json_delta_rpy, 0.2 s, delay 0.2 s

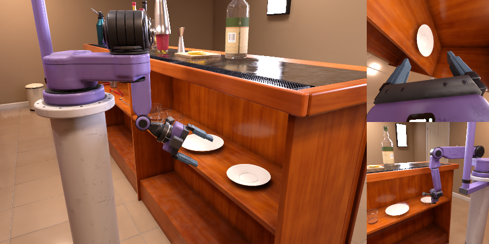R 378 79 736, 78 -40 -49, 43 -23 87, 94. Camera -70 -632 1126, 45 83 -32, 88 -48 -2

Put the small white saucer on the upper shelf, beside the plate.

{"done": true}
